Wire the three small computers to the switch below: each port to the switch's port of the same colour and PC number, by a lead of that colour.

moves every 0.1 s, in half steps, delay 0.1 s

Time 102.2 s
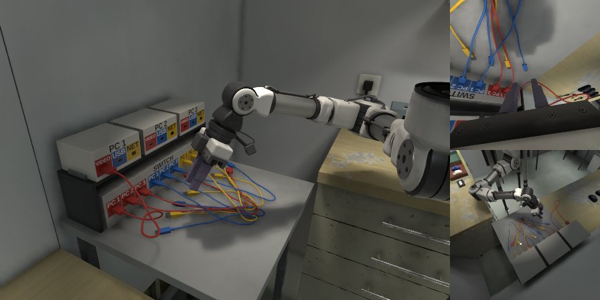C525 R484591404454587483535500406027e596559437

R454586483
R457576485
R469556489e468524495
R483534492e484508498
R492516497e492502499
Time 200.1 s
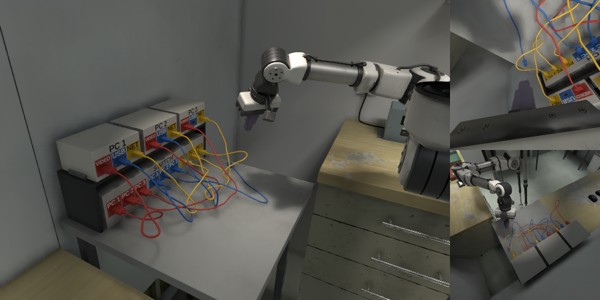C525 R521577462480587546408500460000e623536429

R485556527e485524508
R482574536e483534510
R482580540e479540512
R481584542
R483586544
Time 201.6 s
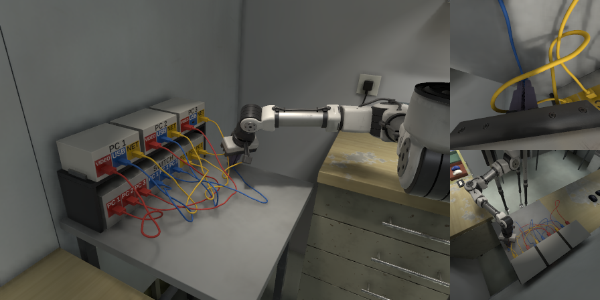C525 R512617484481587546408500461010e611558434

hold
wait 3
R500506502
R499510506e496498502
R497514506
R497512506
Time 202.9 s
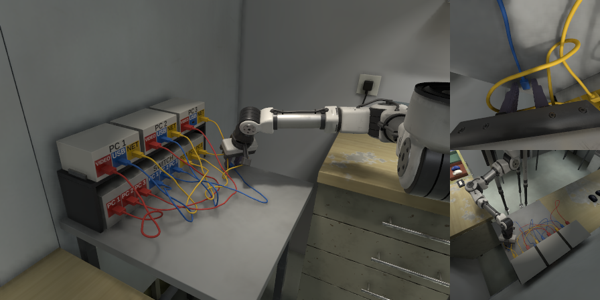C525 R512620486481587546408500460027e610558434

hold
hold
hold
hold
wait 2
R505494488
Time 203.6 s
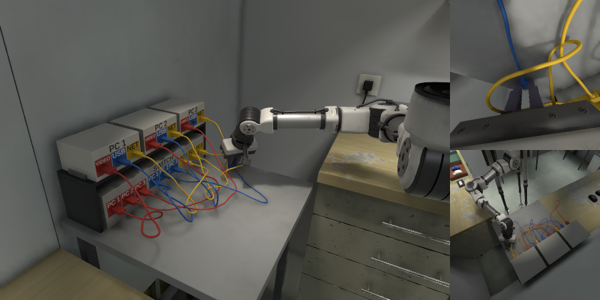C525 R512620486481587546408500460015e610559434

R511482475
R516454462
R519430454e531462493
R515418455e527454495
R508422465500498500500e514456498
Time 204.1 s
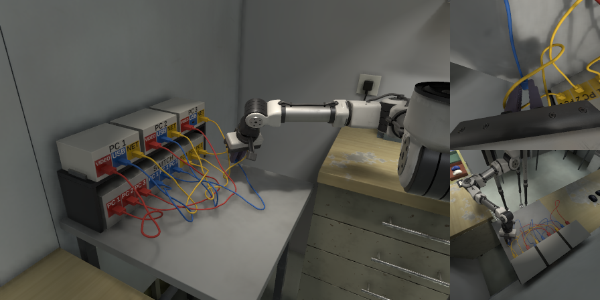C525 R515611479480587546408500460015e615555433

R497434475500486500500e517468496
R492446483500470500500e517472494
R487452487500462500500
R483454488500460500500
R479454492500460500500
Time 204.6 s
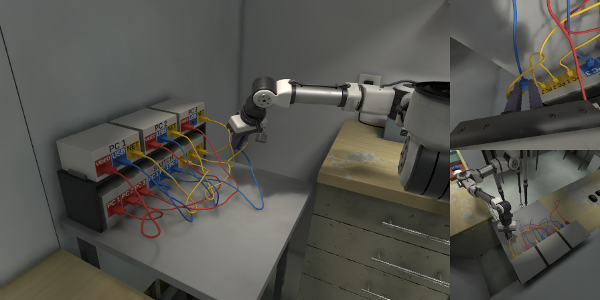C525 R514594472472587541418501442015e619546431

R476458495500460500500
R472462497500460502500
R470466501500462502500
R461472506500470500500
R452476515500478500500
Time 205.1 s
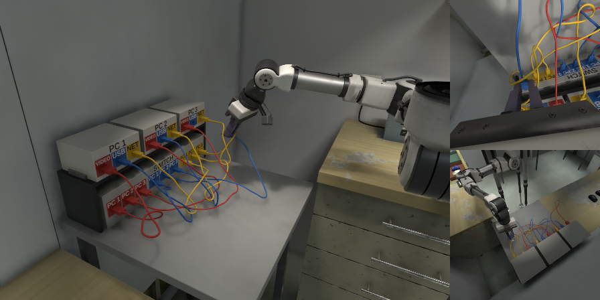C525 R508585470460587530440500420015e619544432

R441484524500486500500e444484520
R436492531500490500500e440490520
R445498528502494500500e444492516
R459500522
R481502512502498500500
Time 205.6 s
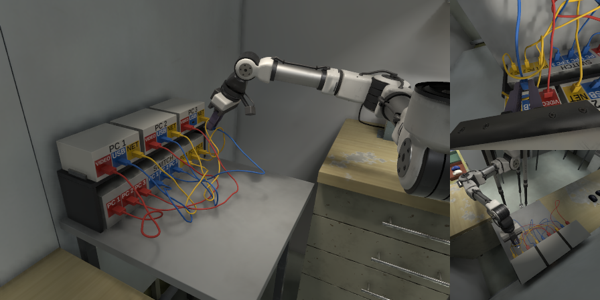C525 R493581477457587524452501412015e605542436

hold
R500500500
R500500500
hold
hold
hold
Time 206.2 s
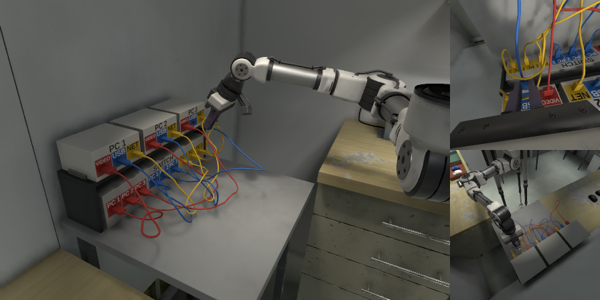C525 R491581478456586525453501412015e603542437

hold
R493496505498500502500
R485492510
R476492514
R472494513
R476496514
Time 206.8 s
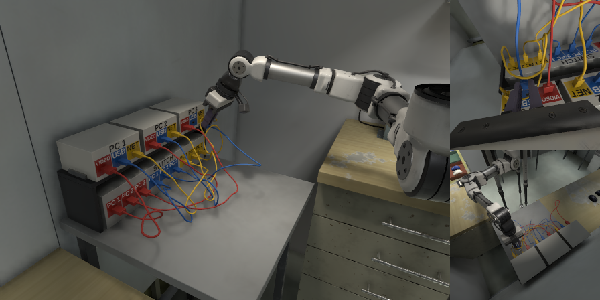C525 R489580479456586524453500412015e600542437

R483498510
R487500509
R487500507
R485502506502502502500
R483504510
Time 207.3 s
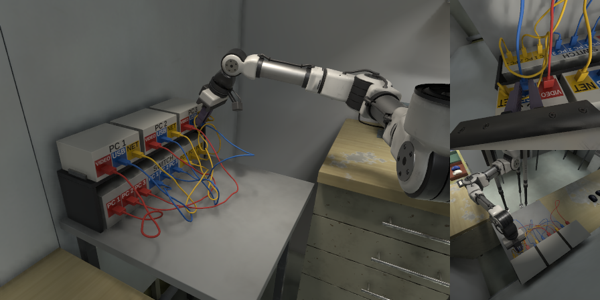C525 R484580481456587524452500412015e595542438

R478504514504500504500
R474506515
R474506515e484500502
R474506515505500507500e492500501
hold
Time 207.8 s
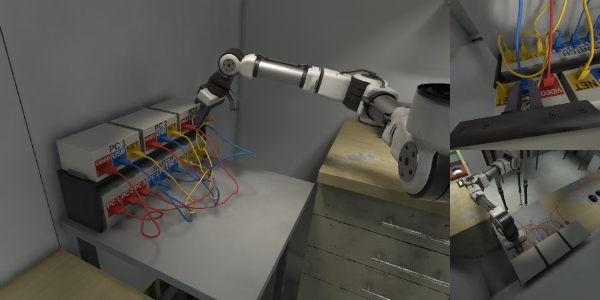C525 R482580482456587524452500412015e592542438

hold
R487504509504500504500
R491502505502500502500
R496502502
R498500500502500502500
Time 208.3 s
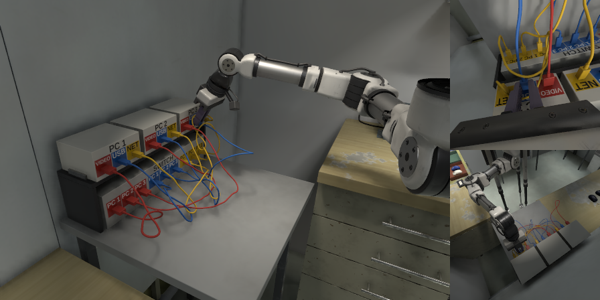C525 R482580482456587524452500412015e592541438

R500500500
hold
hold
R496500502
R492500503500500500512
hold
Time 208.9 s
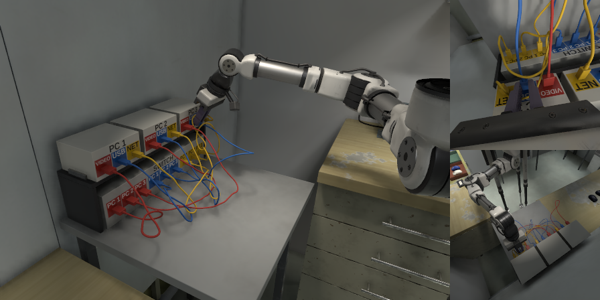C525 R482580482456586524452500412015e593542438

hold
hold
hold
hold
hold
hold
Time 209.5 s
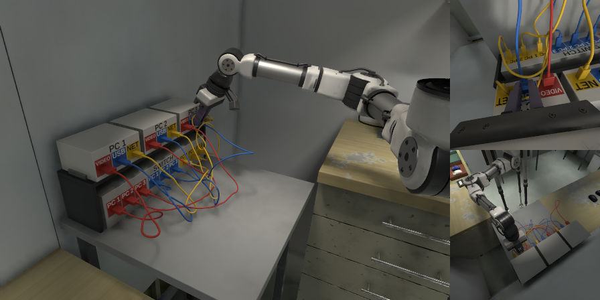C525 R482579482456587524452500412019e592541438

hold
hold
R502498500
R508492497
R519482490
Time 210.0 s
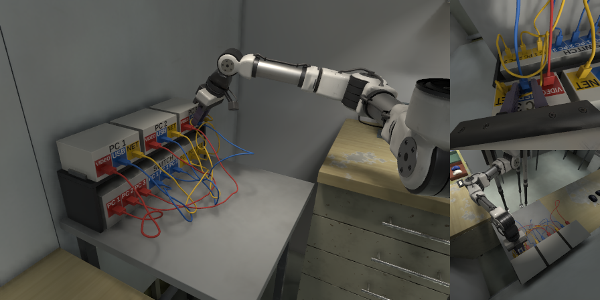C525 R482580483456586524452500412026e592542438

R536464480
R556448470500500500540
R571440461500500500540e572472484
R577438458500500500540e579470478
R577444458498500500540e573470476
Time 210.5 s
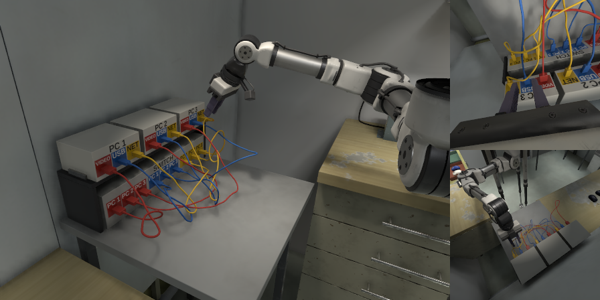C525 R494568476456586525452500412035e603538436

R571452461498500500538
R553464472
R534476482
R515490492
hold
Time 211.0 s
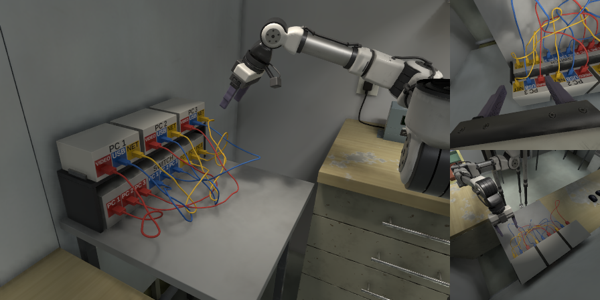C525 R508559468456586524452500412080e618533431

hold
hold
hold
hold
hold
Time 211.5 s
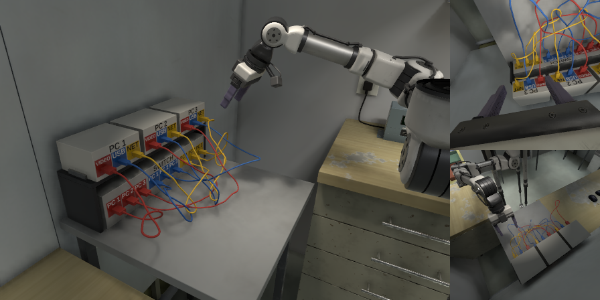C525 R508558468456586524452500412080e618533431

hold
hold
hold
hold
hold
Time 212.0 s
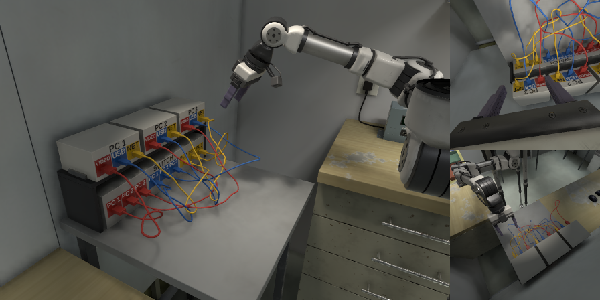C525 R508559468456586524452500412080e618533431

hold
hold
hold
hold
hold
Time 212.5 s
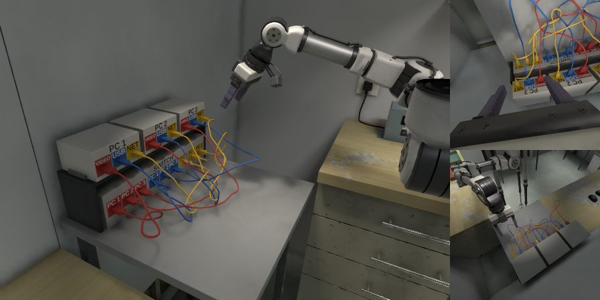C525 R508559468456586524452500412080e618533431

done
